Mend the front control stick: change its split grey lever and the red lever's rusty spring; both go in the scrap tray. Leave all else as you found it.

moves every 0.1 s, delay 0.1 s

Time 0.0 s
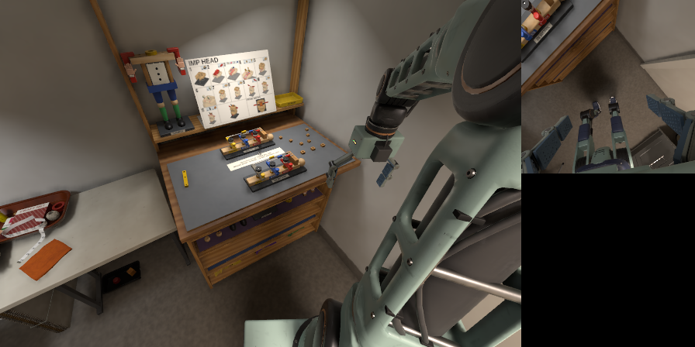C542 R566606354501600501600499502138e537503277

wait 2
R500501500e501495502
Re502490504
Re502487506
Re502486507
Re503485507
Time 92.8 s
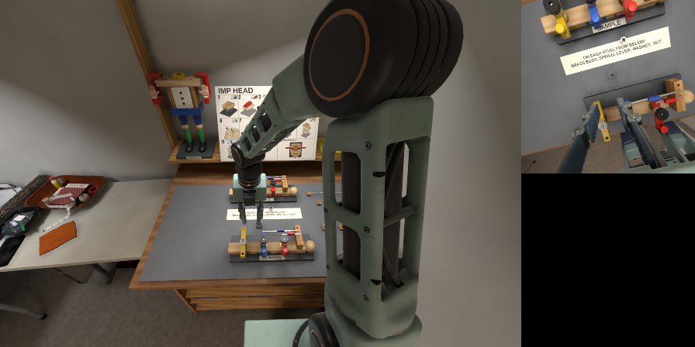C542 R490646355500600500600500503037e521513303

R513532527
R509534517
R504528508
R501519502
R500509500
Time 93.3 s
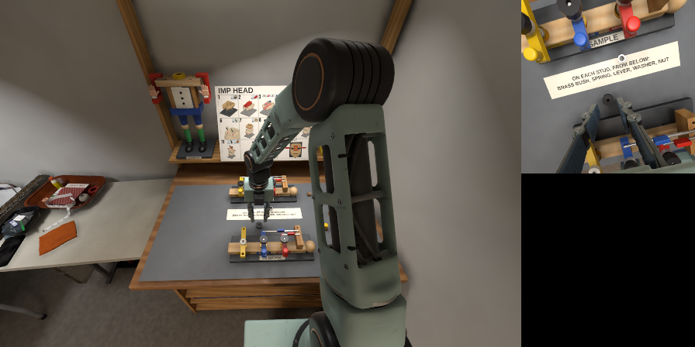C542 R495662364500600500600500503037e520522316

hold
hold
R500506500
R500513500
R499517501
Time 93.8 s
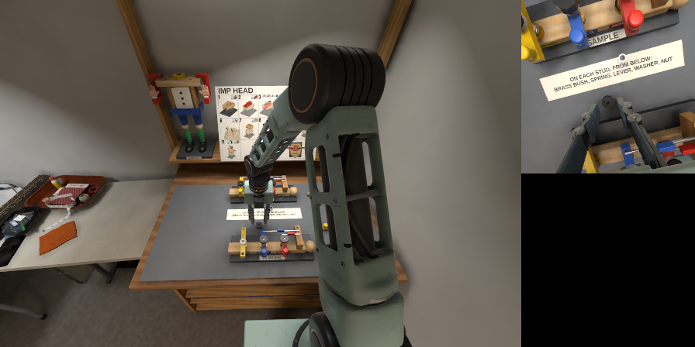C542 R495665364500600500600500503037e519524318

R500518500
R500514500
R500509500500501500463
R500504500
R500502500500500500500
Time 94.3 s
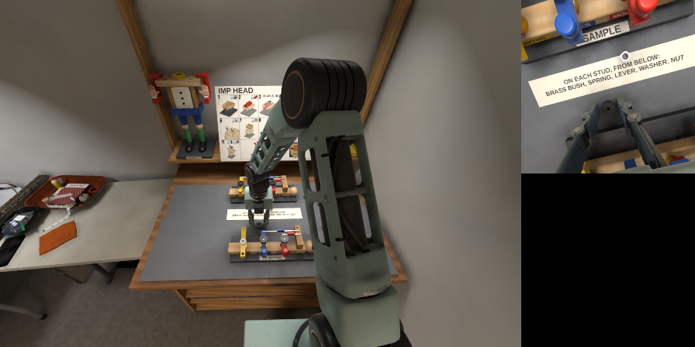C542 R494672364500600500600500502031e518528322

hold
hold
hold
R500499500
R500491500
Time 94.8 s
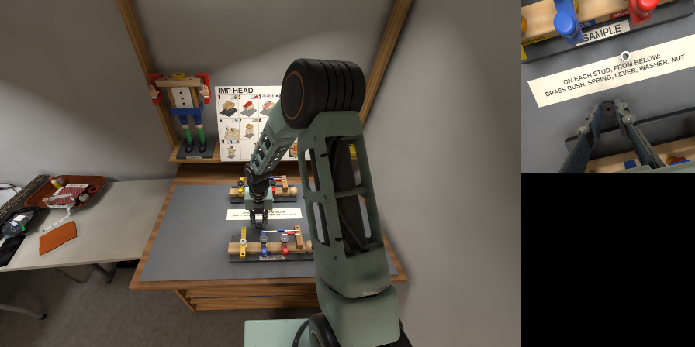C542 R494672364500600500600500502025e518528322

R500481500
R500468500
R500459499500497500500
R498458495499485500500
R495464491499471500500
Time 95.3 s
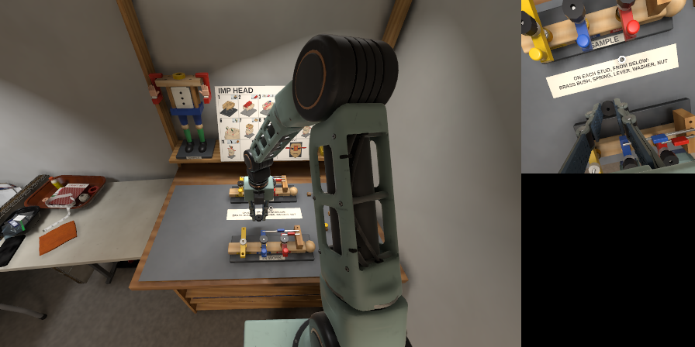C542 R494654363500600500599500512025e522518312

R494473488499459500500
R493482485499452500500
R493489484500449500500
R492492484500449500500e513496494
R492495484499449500500
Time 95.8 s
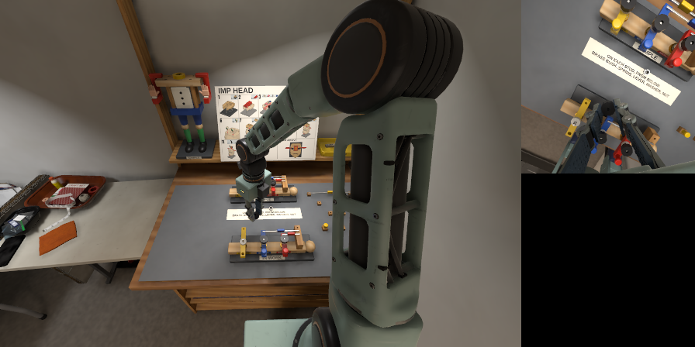C542 R490644355500600501554499584025e528513305

R493496485499450500500
R493497485499450501500
R493498484499449501500
R493499484499449500500
R492499485500449500500
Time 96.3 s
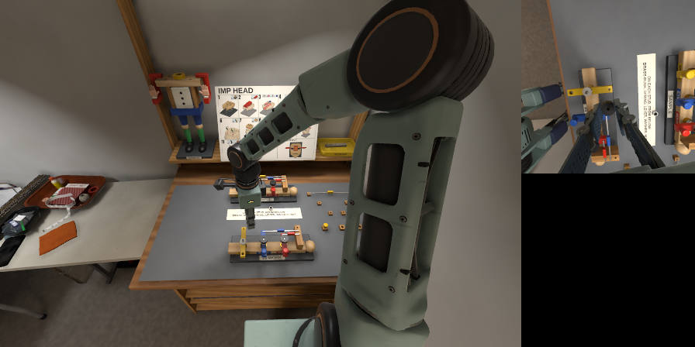C542 R486643347500600500462500592025e533512303

R492500484500449501500
R493501484499449501500
R493502485499449500500
R493504486499452500500
R495508489499464500500
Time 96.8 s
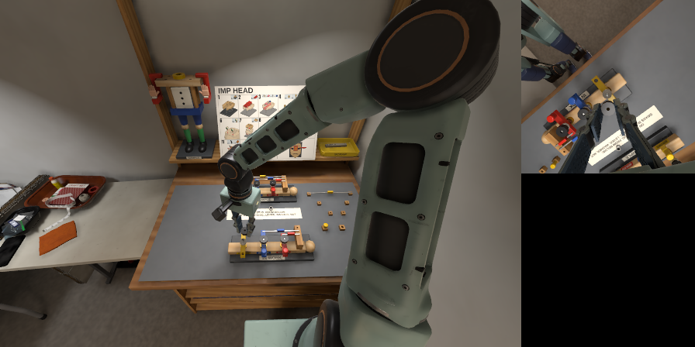C542 R482643338500600500402500522025e539514306

R497510494500478501500e505508511
R498508497500490501500e503506508
Re501502503
R500500500500500500500
hold
hold
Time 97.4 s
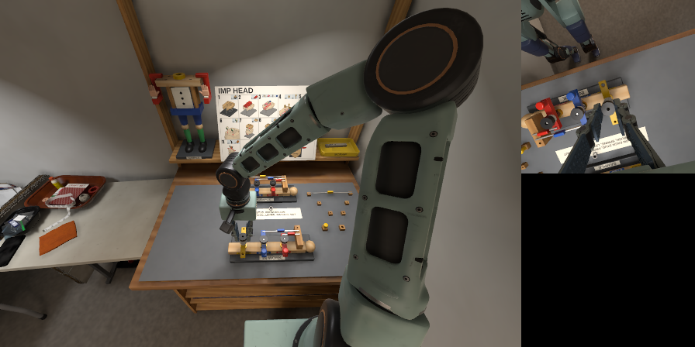C542 R481646337500600500400500502025e540517309

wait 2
R499500499
hold
R499502500
R500503500
R500504500
R500506500
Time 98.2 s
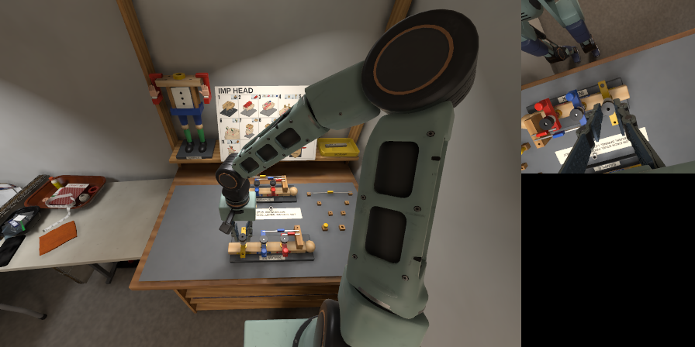C542 R481647336500600500400500502025e539517310

R500507500
R500506500
hold
hold
R500500500501524499500
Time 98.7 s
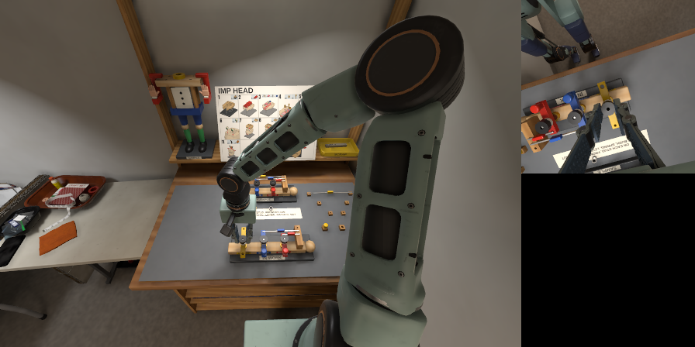C542 R481650336500600500400500502025e539518312

R500500500501549499500
R500500500501559499500
R500500500501559499500
R500500500501559499500
R500500500501558498500
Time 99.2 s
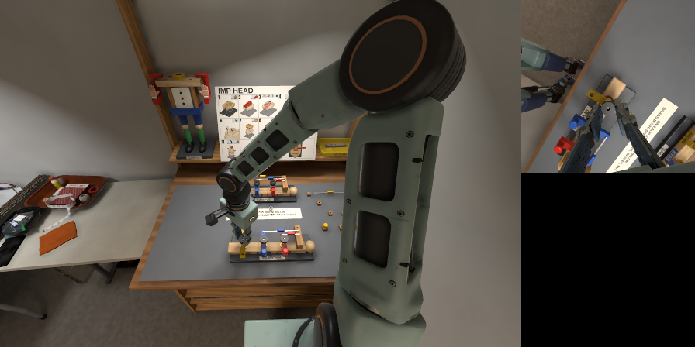C542 R481650336499600500441500581025e529513305

R500500500501558498500
R500500500501559499500
R500500500500559500500
R500500499501559500500
R500500499501559499500
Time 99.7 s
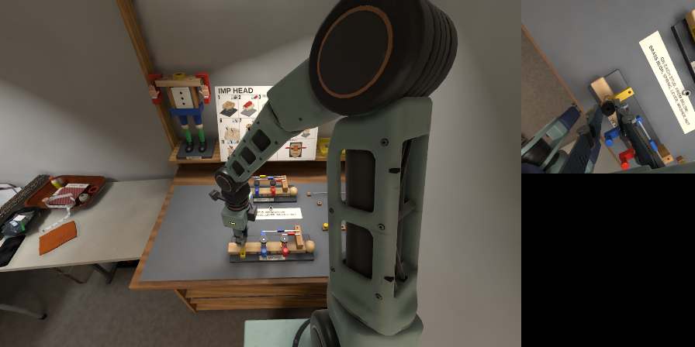C542 R481650336500600500547500588025e520511299

R500500499500559499500
R500500499501559499500
R500500499501559499500
R499500499501558499500
R499500499501559499500
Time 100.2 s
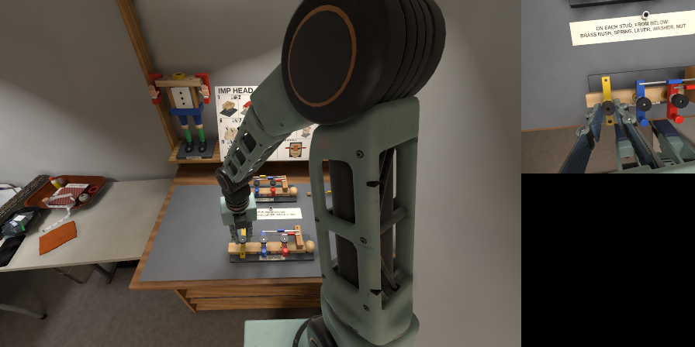C542 R481650337500600500600500497025e513510295

R499500499501558499500
R499500499500559500500
R499500499500559500500
R498500499501559499500
R498500499501559500500e493500495
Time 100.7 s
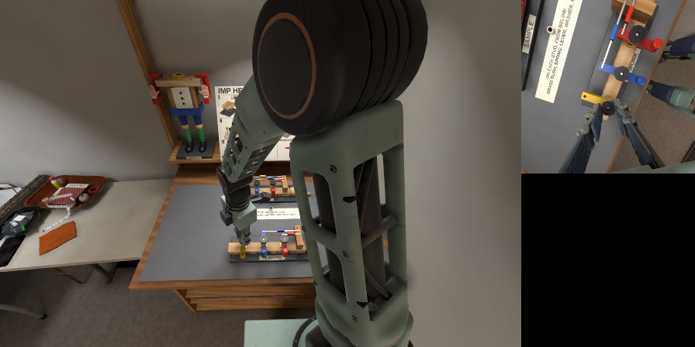C542 R481650336500600500542500409025e507509291

R498500499501559500500
R498500499501558500500
R498500499501555500500
R498500500501534500500
R498500500500513501510
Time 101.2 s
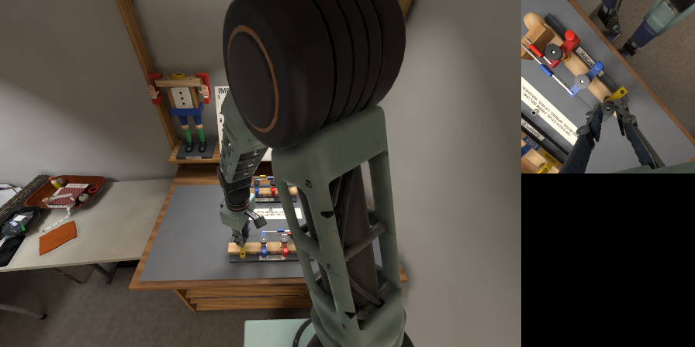C542 R481650336500600500442500418025e503510288

R498500500500501501508
hold
hold
R500499500500496499500
R500496500500475500500
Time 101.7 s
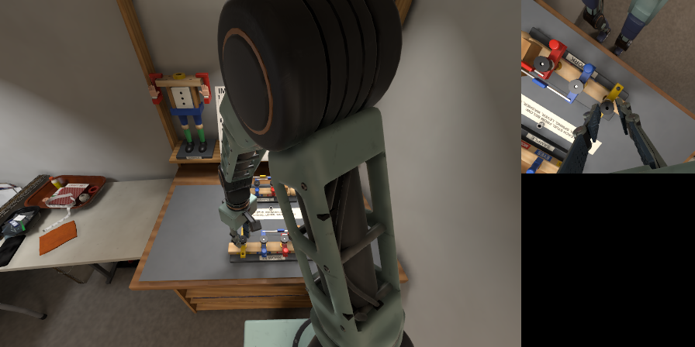C542 R481650336500600500439500421033e503510289

R500493500500453500500
R502494500500444500500
R500497500500441501500
R500500500500441501500
R500501500500442500500
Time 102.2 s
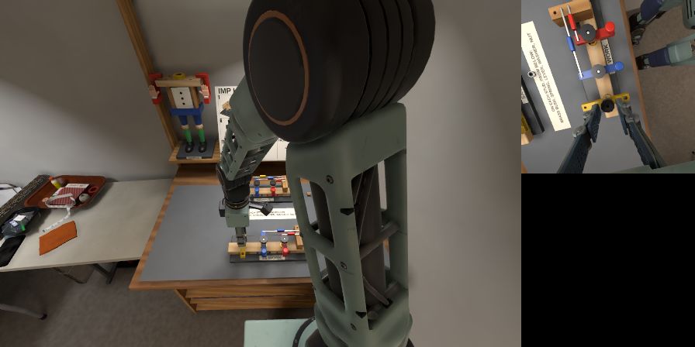C542 R481648336500600500526500403033e509508290

R500500500499441500500
R500500500499441500500
R501500500500441501500
R500500500500442501500
R500500500500441500500
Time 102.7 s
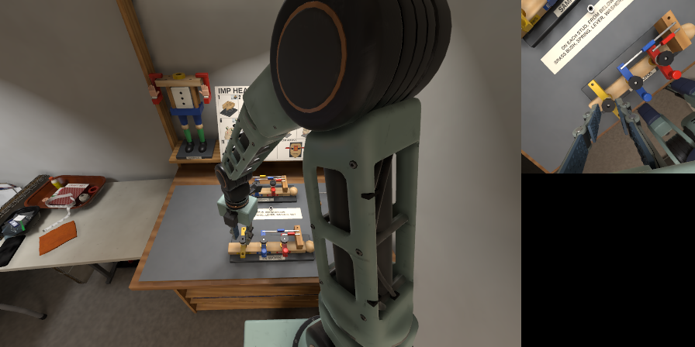C542 R481648336500600500598500480033e514509293

R500500500500440500500
R500500500499441500500
R500500500499442500500
R500500500499441500500
R501501500500442501500
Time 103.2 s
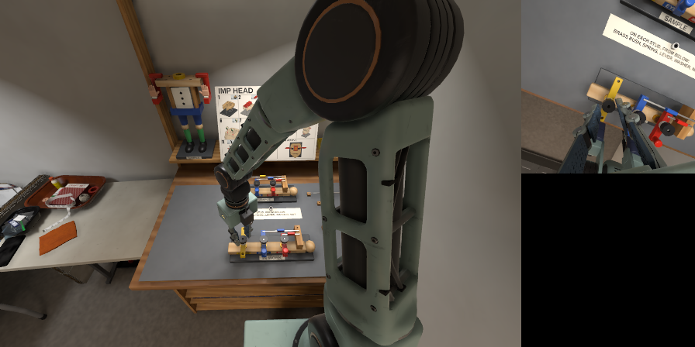C542 R481648336500600500561500580033e520510297

R500501500500441501500
R500500500500441500500e516505510
R500500500499441500500
R501500500499441500500
R500502500500441501500
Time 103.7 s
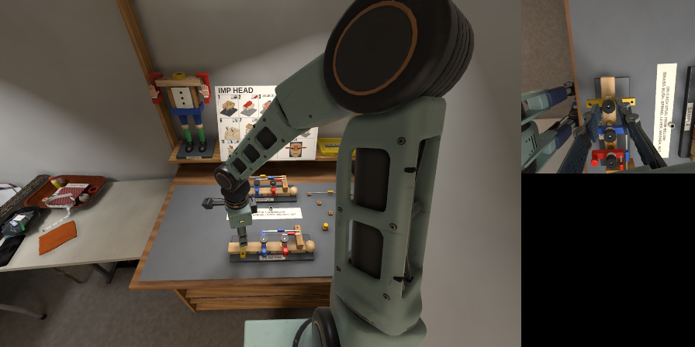C542 R481648336500600500455500589033e528512303

R500504500500442501500
R500505500499441500500
R500505500499444500500
R500504501500465500500
R500501500500489500467
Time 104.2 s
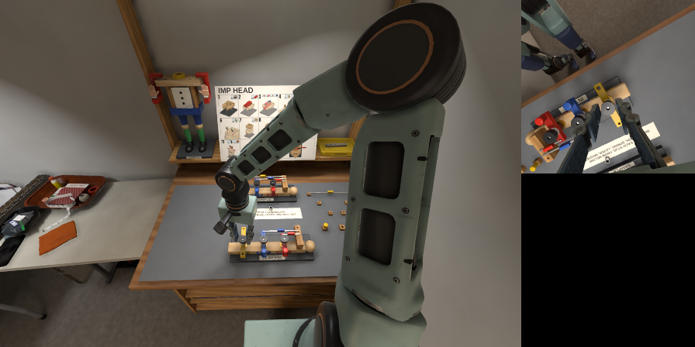C542 R481650336500600500400500505033e536517310

hold
R500500500
hold
hold
hold
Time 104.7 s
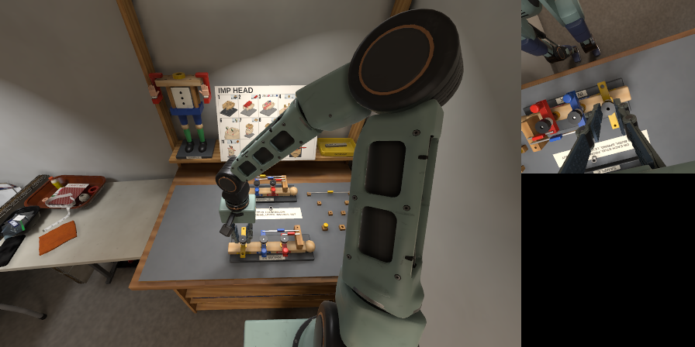C542 R481650336500600500400500502026e536517310

R500500500500504500500
R500500500501525500500
R500500500501547500500
R500500500501557500500
R500500500500559500500
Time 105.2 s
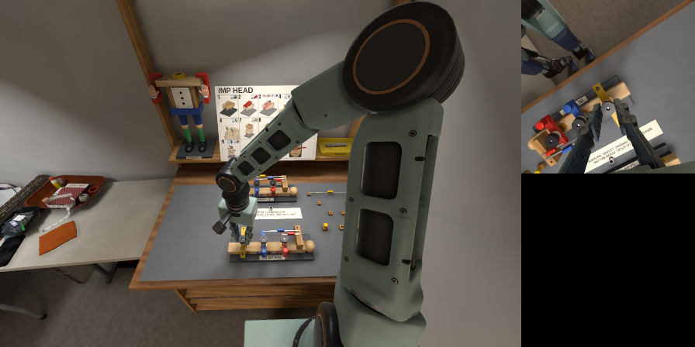C542 R481650336500600500412500547026e531514306

R500500500500559499500
R500500500501560499500
R500500500501559499500
R500500500500559499500
R500500500500559500500
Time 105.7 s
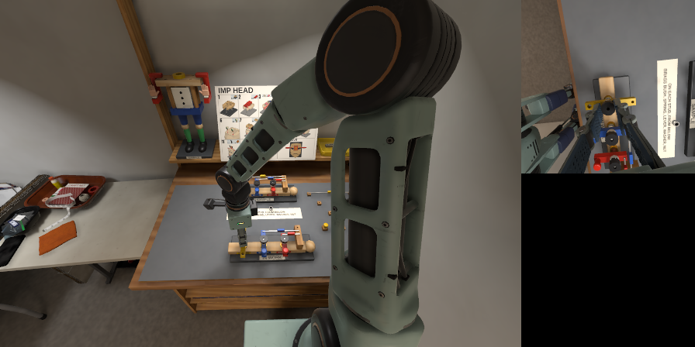C542 R481650336500600500504500600025e522511300

R500500499501559500500
R500500499500559499500
R499500499500558499500
R499500499500559499500
R499500499500559499500
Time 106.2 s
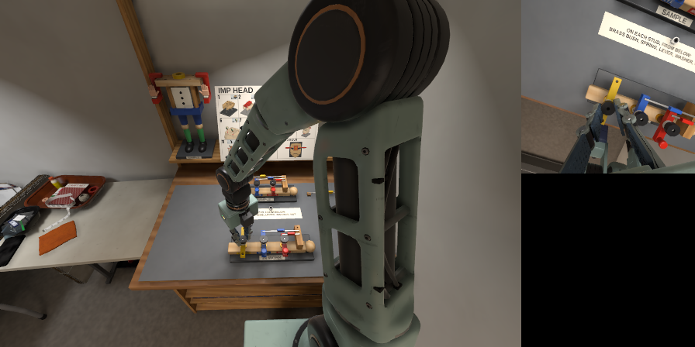C542 R481650336500600500591500541025e515510296

R499500499500559499500
R499500499500559499500
R499500499500559499500
R499500499500558499500
R499500499500558499500
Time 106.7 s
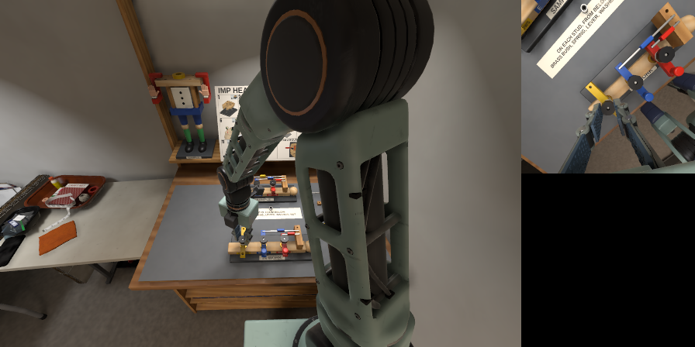C542 R481650336500600500576500435025e509509292

R499500499500558499500
R499500499500559499500
R498500499500558499500
R498500499500559500500
R498500499500555500500
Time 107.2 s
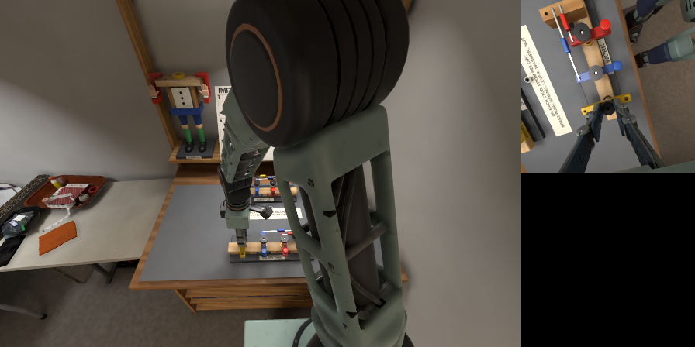C542 R481650336500600500476500403025e502510288

R498500499500534500500
hold
hold
hold
R498500499500499500510
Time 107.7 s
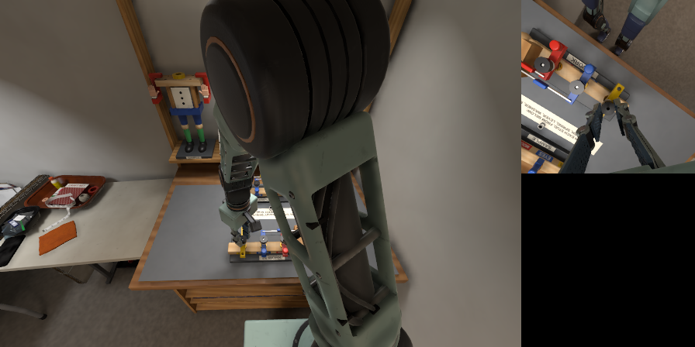C542 R481650336500600500438500422025e501510287

R498500499500499500508
hold
hold
R501497500500486500500
R501493500500463500500
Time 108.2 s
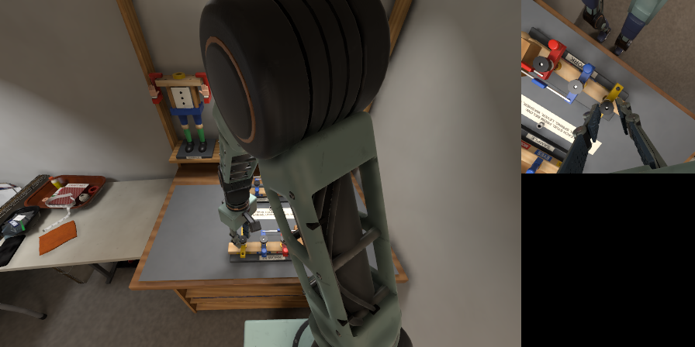C542 R481650336500600500445500417033e502510287

R501493500500447500500
R500497501500442500500
R500499501500440500500
R500500500499441500500
R500500499499441500500
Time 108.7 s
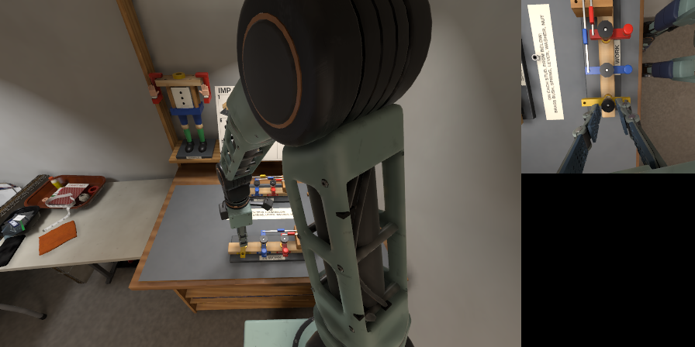C542 R481648336500600500547500412033e508509289

R500501500500442501500
R500500500500441501500
R500500500499441500500
R500500500499441500500e512501509
R500500500500441501500
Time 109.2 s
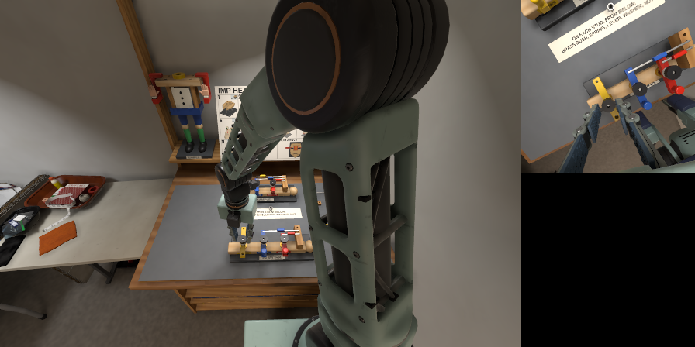C542 R481648336500600500600500504033e513509293

R501500500500442501500
R500500500500441500500
R500500500500441500500
R500500500499441500500
R501500500499441500500
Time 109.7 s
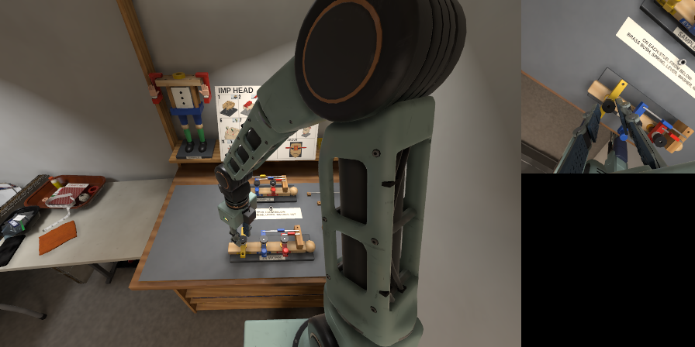C542 R481648336500600500542500591033e519509297

R500501501500441500500
R500501500500441501500
R500500499499440501500
R500501500499442500500
R500503501500441500500e516507514
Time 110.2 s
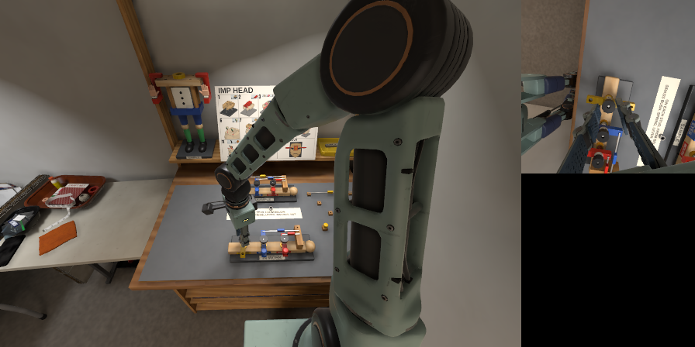C542 R481648336500600500436500577033e526511302

R500504500500442500500
R501505500500441501500
R500505500499454501500
R500503500500478500500
R499500500500495500467
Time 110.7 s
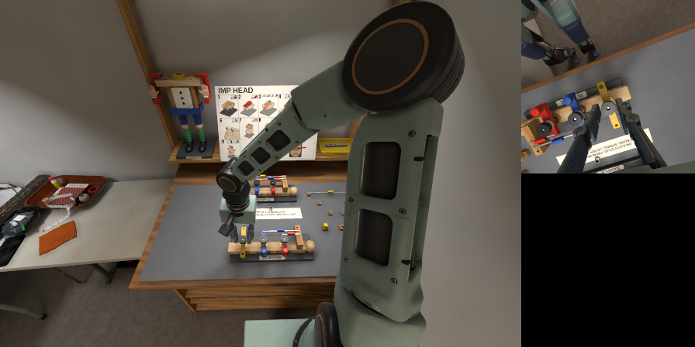C542 R481650336500600500400500502033e533515308

R500499499500500500500
R500500500
hold
hold
hold
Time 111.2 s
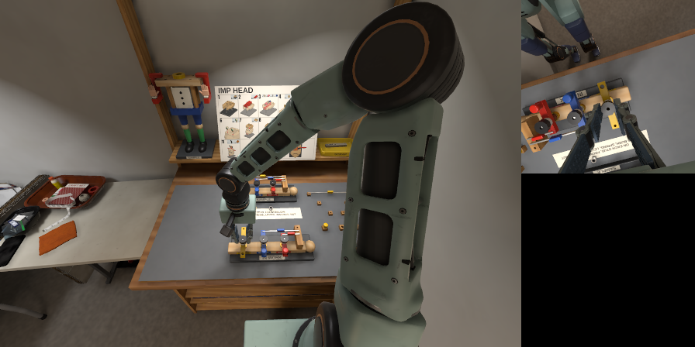C542 R481650336500600500400500501026e533515308

R500500500500514500500
R500500500500537500500
R500500500500553500500
R500500500501558499500
R500500500501559499500
